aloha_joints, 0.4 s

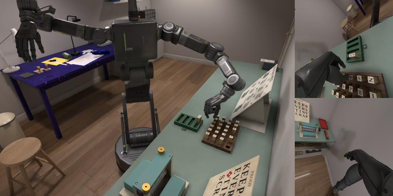R joints 10 107 15 101 102 -74 15, 394 -463 480, 0 0 -100, 100 0 0, 96, tips 15 -12 123, 21 106 124, 4 106 125, -13 107 122, -28 104 102. L joints 56 56 -66 63 116 -73 -112, 487 367 94, 24 -5 -97, 20 98 0, 10, tips 15 -29 125, 15 -65 125, 7 -44 73, -10 -40 66, -21 -40 59. Torso joints 382. Base. Camera 1251 -74 722, -85 10 -52, 13 99 -3
[0.980, 0.970, -1.154, 1.100, 2.026, -1.274, -1.949, 0.10, 0.015, -0.029, 0.125, 0.015, -0.065, 0.125, 0.007, -0.044, 0.073, -0.010, -0.040, 0.066, -0.021, -0.040, 0.059, 0.168, 1.861, 0.261, 1.760, 1.789, -1.295, 0.265, 1.00, 0.015, -0.012, 0.123, 0.021, 0.106, 0.124, 0.004, 0.106, 0.125, -0.013, 0.107, 0.122, -0.028, 0.104, 0.102, 0.382, 0.000, 0.000, 0.000]

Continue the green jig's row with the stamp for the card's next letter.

[0.964, 1.007, -1.151, 1.055, 1.882, -0.808, -1.306, 0.10, 0.015, -0.029, 0.125, 0.015, -0.064, 0.126, 0.007, -0.044, 0.074, -0.010, -0.041, 0.066, -0.021, -0.039, 0.060, 0.167, 1.863, 0.263, 1.759, 1.790, -1.295, 0.264, 1.00, 0.015, -0.012, 0.123, 0.021, 0.106, 0.124, 0.004, 0.106, 0.125, -0.013, 0.107, 0.122, -0.028, 0.104, 0.102, 0.381, 0.000, 0.000, 0.000]
